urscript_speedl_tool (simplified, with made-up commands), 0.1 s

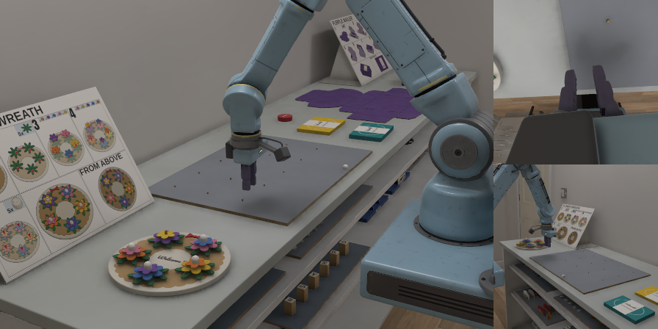R -11 488 1234, -1 100 0, 39 0 92, 21. Base. Camera 563, -1 34 94, 100 3 0

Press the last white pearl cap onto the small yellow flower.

speedl(in_tool([-0.092, 0.213, 0.000, 0.00, 0.00, 0.00]), a=5)
rq_move(179)
set_base([0.000, 0.000, 0.00])
